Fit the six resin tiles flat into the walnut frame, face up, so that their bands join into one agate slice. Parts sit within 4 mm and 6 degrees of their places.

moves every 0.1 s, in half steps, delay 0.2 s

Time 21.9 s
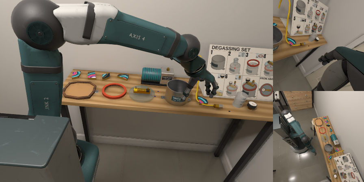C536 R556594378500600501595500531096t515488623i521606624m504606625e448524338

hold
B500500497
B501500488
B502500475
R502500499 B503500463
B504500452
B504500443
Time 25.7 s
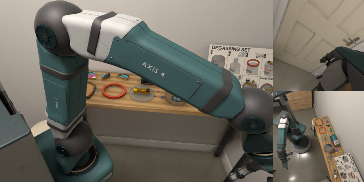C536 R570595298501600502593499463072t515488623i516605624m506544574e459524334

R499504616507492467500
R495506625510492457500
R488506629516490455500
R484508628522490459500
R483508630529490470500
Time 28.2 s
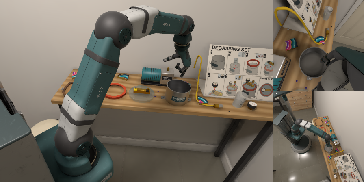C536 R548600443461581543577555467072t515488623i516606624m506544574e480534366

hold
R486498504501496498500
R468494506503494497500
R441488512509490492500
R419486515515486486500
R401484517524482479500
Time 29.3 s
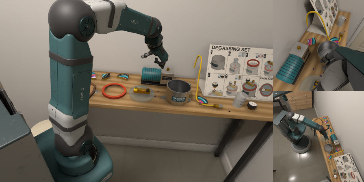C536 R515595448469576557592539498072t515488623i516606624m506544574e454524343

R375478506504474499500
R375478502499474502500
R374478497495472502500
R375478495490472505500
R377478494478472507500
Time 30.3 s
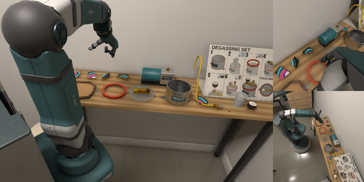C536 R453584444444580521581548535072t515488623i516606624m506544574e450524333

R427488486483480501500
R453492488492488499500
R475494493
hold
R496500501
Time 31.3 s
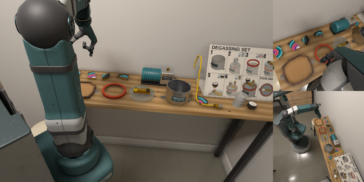C536 R433581440442581497574554539072t515488623i516606624m506544574e451523338

R474562527506494500500
R469576536508492501500
R464584538510492501500
R463590540510494501500
R464590538510494501500
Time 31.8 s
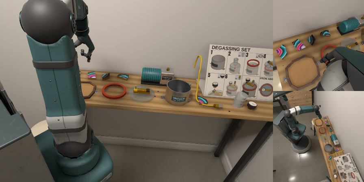C536 R427596447442581497572553546072t515488623i516606624m506544574e449524346

R467580535510494501500
R471568530508494501500
R480550523506496502500
R489532515
hold
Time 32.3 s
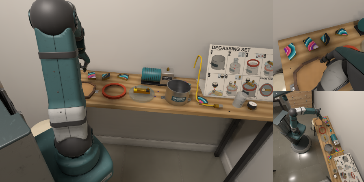C536 R418618456441581500568550554072t515488623i516606624m506544574e446526359

R499502502502500501500
R500500500
hold
R499500502t500505501i500495501
R497504509503494499500t500504501
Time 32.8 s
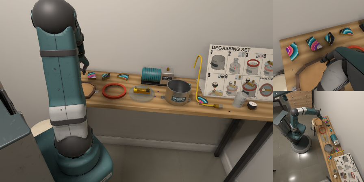C536 R417620458441580501567549555072t515488623i516606624m506544574e446527360

R494510519504484495500t500516503i500485503m500500498
R489516532508470490500t500507501i500494501m500499500
R485518544513458486500t500510502i500490502m500500499
R481520549517446481500t500499499i500502499m500500501
R479520548519440477500t500505500i500494500m500500499
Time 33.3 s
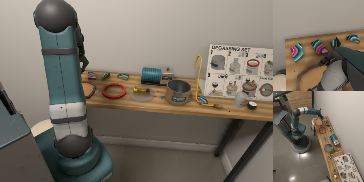C536 R415624464447585493557541571053t515500626i516593627m506543574e444529367

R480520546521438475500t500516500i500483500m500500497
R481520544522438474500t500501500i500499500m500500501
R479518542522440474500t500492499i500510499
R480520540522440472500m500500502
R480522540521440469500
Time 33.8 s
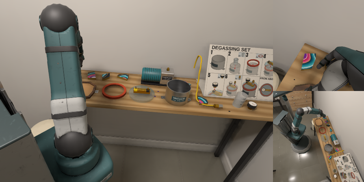C536 R410630477476596487513517598046t515505626i515588627m506543574e441535378

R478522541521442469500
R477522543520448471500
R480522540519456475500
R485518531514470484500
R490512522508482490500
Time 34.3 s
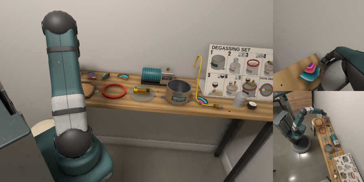C536 R406636489507600501464502593056t515499625i515595626m506543574e437541387

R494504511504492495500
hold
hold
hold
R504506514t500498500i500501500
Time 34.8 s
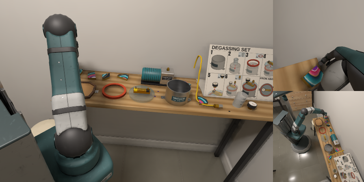C536 R405638492512599505457500590056t515499625i515595626m506543574e436543390

R507512528
R510520533502502501500
R508524532502502501500
R504522520
R502520507
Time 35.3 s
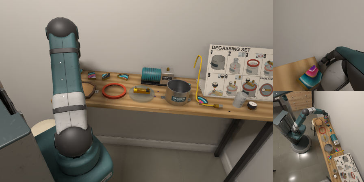C536 R406641498512599506458500591058t515497625i515596626m506543574e435548395

R502514501
R501510498
R501506498
R500502500
hold
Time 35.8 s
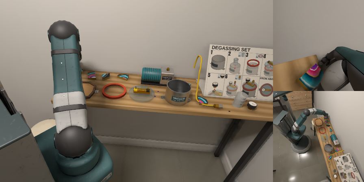C536 R406645499512599506458500591058t515497625i515596626m506543574e435550397

hold
Rt500504500i500495500
Rt500511500i500489500
Ri500490500
Rt500509500i500490500
Rt500509500i500492500
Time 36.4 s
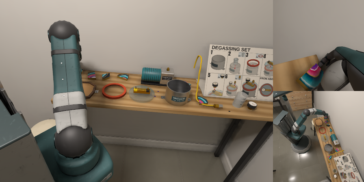C536 R406645499512599506458500591045t515505625i515587626m506543574e435550397

Rt500504500i500501500
Rt500500499i500500499m500500499
R500498500499504502500t500499500i500499500m500500498
R502498501498508506500t500499500i500496500m500500497
R502498501498510506500t500502500i500496500
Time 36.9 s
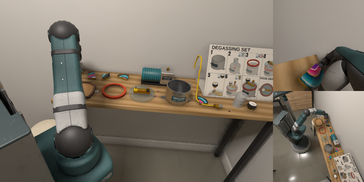C536 R406645499511599505459500591042t515507624i515585625m506543573e435550397

R502500501498510506500t500503500i500497500m500500498
R502500501499506504500t500504500i500498500
hold
hold
Rt500507500i500494500
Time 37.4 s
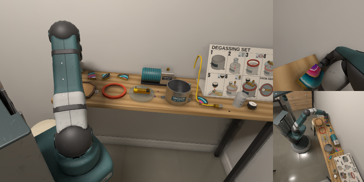C536 R407645499508600503465500594041t515507624i515583626m506544570e435550397

Rt500511499i500490499m500500497
R501496498t501512499i501488499
R501490498t500513499i501487499m500500497
R501484496m500500497
R503482491m500500497
R513482473498502499500m500500497
R525484451
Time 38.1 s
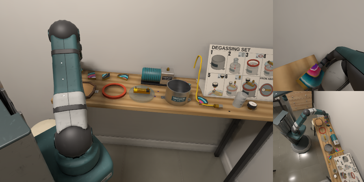C536 R407643499508600503465499594039t515509624i515583625m506544566e436548395

R536484426500504500500m500501498
R544486407500504500500
R548490398500504500500
R551494395498506499500
R551498393498506499500
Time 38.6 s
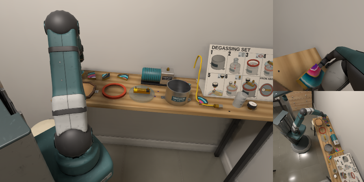C536 R416639480508600503468499595040t515509624i515583625m506545563e441535379

R551502395498506499500
R548504404498506499500
R541504417498506499500
R531502441498504499500
R519502464498504499500
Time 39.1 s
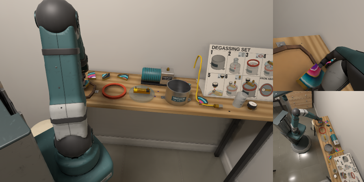C536 R428639453507600503473499596040t515509624i515583625m506545563e447526359

R510502484
hold
hold
hold
R502502501
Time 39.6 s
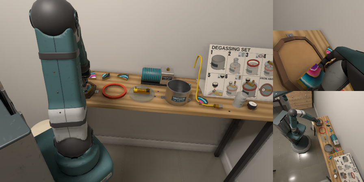C536 R432640446507600503475499597040t515509624i515583625m506545563e448525355

R503506499
R503510499
R500510500
R500510500
R500508500498500499500
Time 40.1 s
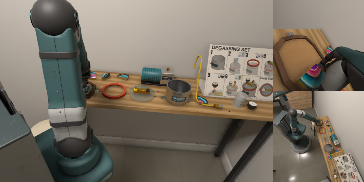C536 R432641446508600502475500597040t515509624i515583625m506545563e448526357

R500508500
R500506500498500499500
R503504499
hold
hold
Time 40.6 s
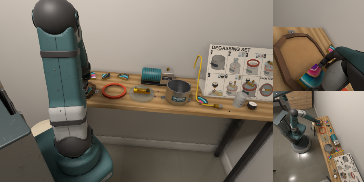C536 R432643446508600501475501597040t515509624i515583625m506545563e448526358

hold
Rt500506500i500494500
Rt499500500i500499500
Rt500498500i500502500
Rt500496500i500504500
Rt500496500i500504500
Rt500496500i500503500
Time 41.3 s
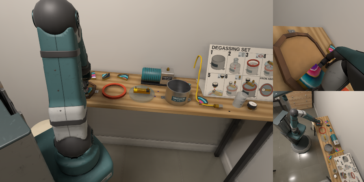C536 R432643446508600501475501597043t514507624i515585625m506545563e448526358

Rt500499500i500503500m500499504
Rm500499506
Rm500500507
Rm500500506
Rm500500505
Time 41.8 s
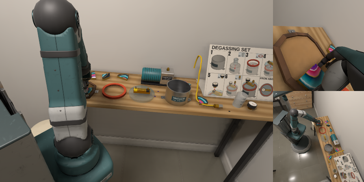C536 R432643446508600501475501597048t515504624i515590626m506544568e448526358

Rt501500500m500500504
hold
R500496500t500490500i500510500
R500490500
R502484501t500492500
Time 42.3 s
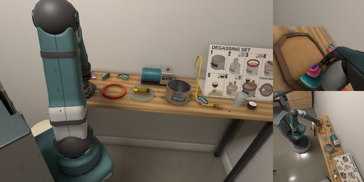C536 R432643446508600501475501597052t515501624i515593626m506544574e448526358

R501478504
R500478519500502500500i500501500
R498482542499504502500
R496490568499506504500
R495496595500510506500
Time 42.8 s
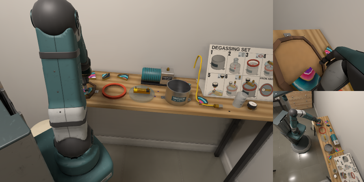C536 R432638450507600501477501597064t515493624i515601625m506544574e448526358

R496500611500512506500
R496500617500512506500
R495500613502512507500
R497500602502510507500
R498500580502508505500
